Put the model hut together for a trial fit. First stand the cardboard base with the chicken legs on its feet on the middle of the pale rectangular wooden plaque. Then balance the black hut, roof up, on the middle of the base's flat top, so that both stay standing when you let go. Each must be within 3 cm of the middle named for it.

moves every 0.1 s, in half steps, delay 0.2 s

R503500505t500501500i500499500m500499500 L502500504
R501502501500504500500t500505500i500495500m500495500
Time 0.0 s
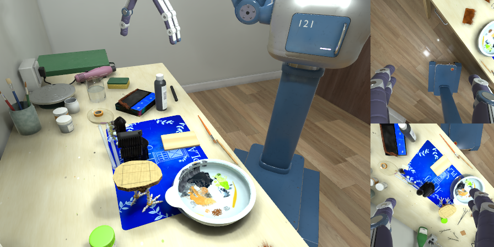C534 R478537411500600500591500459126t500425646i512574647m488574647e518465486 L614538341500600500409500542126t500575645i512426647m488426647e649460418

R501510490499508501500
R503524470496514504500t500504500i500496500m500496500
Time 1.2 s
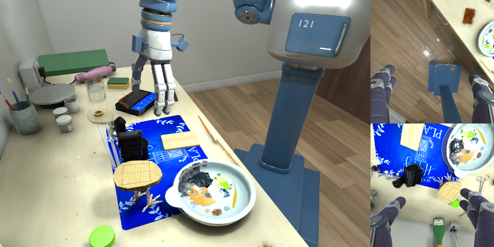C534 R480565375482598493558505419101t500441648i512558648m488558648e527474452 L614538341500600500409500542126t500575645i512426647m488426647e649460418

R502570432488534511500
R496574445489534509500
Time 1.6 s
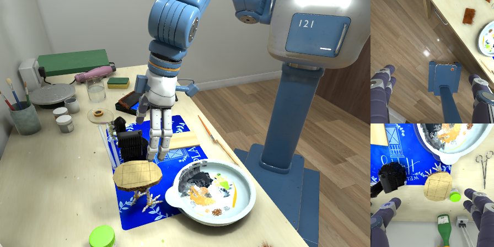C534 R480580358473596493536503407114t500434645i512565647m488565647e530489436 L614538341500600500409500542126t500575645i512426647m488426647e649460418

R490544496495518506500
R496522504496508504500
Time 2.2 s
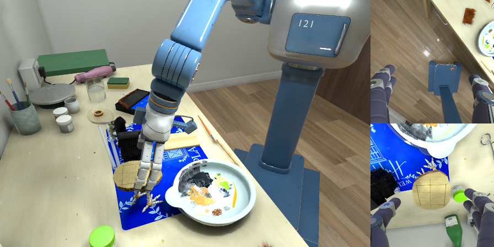C534 R477592354466594494519501402114t500434645i512565647m488565647e530502428 L614538341500600500409500542126t500575645i512426647m488426647e649460418

L502498504
hold
R502496510
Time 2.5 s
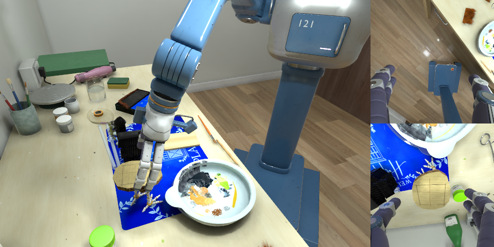C534 R477592353466594494519500402114t500434645i512565647m488565647e530502428 L614538341500600500409500542126t500575645i512426647m488426647e649460417

hold
hold
hold
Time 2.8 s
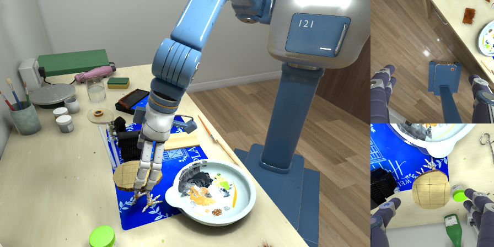C534 R477591353466594494519500402114t500434645i512565647m488565647e530502428 L614538341500600500409500542126t500575645i512426647m488426647e649460418

R500510508500502500500
R499524507t500505500i500495500m500495500
R495538509501502499500t500505501i500497501m500497501
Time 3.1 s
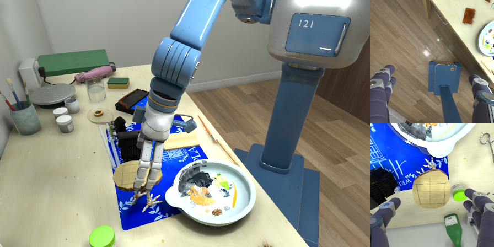C534 R477591353466594494519500402114t500434645i512565647m488565647e530502428 L614538341500600500409500542126t500575645i512426647m488426647e649460418

R493542510t500504500i500496500m500496500
R495538512t500502501
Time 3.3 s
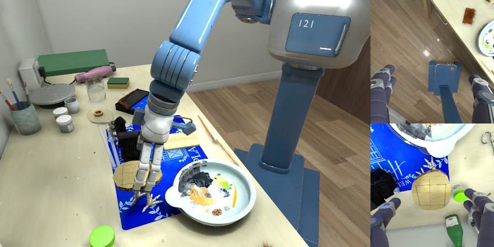C534 R477594353467594494519500402112t500435645i512564647m488564647e529504428 L614538341500600500409500542126t500575645i512426647m488426647e649460418

R496528513t500501500
R502518515t500501500i500498500m500498500
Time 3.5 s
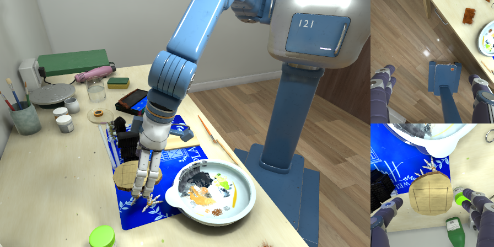C534 R475598353467594494518500402107t500438646i512562647m488562647e528507427 L614538341500600500409500542126t500575645i512426647m488426647e649460418

R505510515503500500500t500499500i500500499m500500499
Rt500499500i500501500m500501500
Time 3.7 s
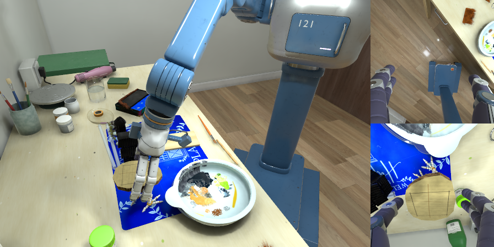C534 R474601353467594494518500402104t500439646i512560647m488560647e527510427 L613538341500600500409500542126t500575645i512426647m488426647e649460418

Rt500505500i500494500m500494500
Rt500512499i500487500m500487500
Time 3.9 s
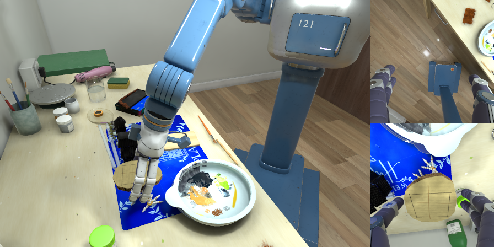C534 R474601352467594494518500402103t500439646i512559647m488559647e527510426 L614538341500600500409500542126t500575645i512426647m488426647e649460418

hold
Rt500508500i500490500m500490500
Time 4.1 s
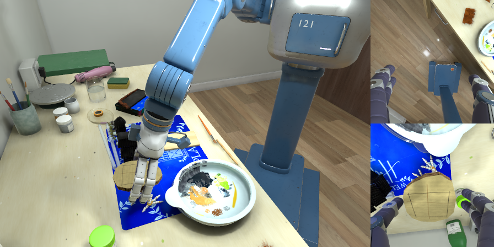C534 R474601352467594494518500402103t500439646i512559646m488559646e527511426 L614538341500600500409500542126t500575645i512426647m488426647e649460418

Rt500505500
Rt500494500i500499500m500498500
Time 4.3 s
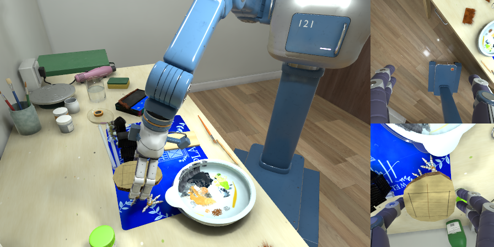C534 R474601352467594494518500402085t500448645i512550646m488550646e527511426 L614538341500600500409500542126t500575645i512426647m488426647e649460418

Rt500498500i500497500m500497500
Rt500503501i500495500m500494500
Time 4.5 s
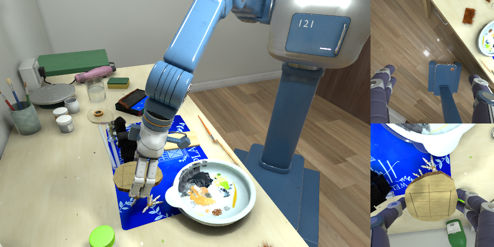C534 R474601352467594494518500402081t500449645i512546646m488547646e527511426 L614538341500600500409500542126t500575645i512426647m488426647e649460418

Rt500510501i500491500m500490500
Rt500511500i500490500m500489500
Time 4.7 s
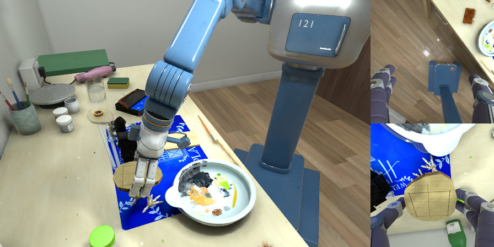C534 R474601352467594494518500402083t500446645i512546646m488547646e527511426 L614538341500600500409500542126t500575645i512426647m488426647e649460418

hold
Rt500510500
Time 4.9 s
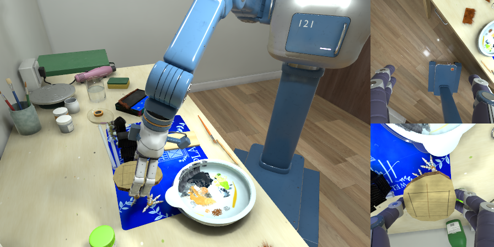C534 R474601352467594494518500402079t500448646i512543647m488544647e527511426 L614538341500600500409500542126t500575645i512426647m488426647e649460418

hold
hold
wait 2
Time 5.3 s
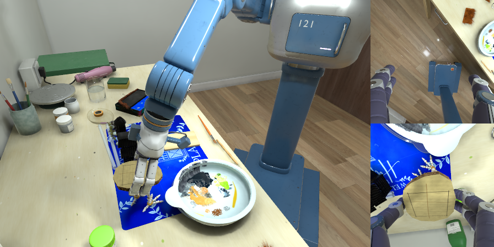C534 R474601352467594494518500402078t500448646i512542647m488544647e527511426 L614538341500600500409500542126t500575645i512426647m488426647e649460418

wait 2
R508496521503504500500
R510480522503508500500
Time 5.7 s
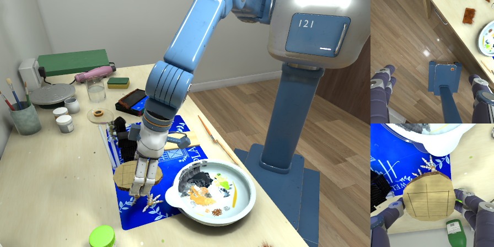C534 R474601352467594494518500402078t500448646i512542647m488544647e527511426 L614538341500600500409500542126t500575645i512426647m488426647e649460418

R511454526501516499500
R515436537500524500500
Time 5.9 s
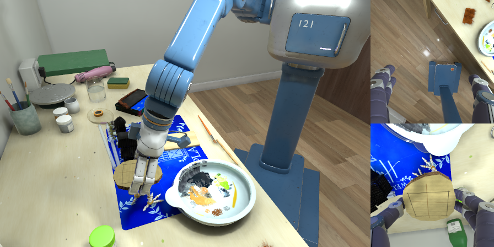C534 R474600352466594495516500401078t500448646i512542647m488544647e527510426 L613538341500600500409500542126t500575645i512426647m488426647e649460418

R523442564500530500500
R532462593503532500500
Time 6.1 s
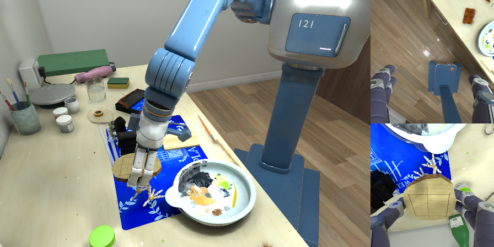C534 R474593353466594496510499400077t500448646i512541647m488544647e528507427 L613538341500600500409500542126t500575645i512426647m488426647e649460418

R534484606501530499500i500495499
R534492603500528500500
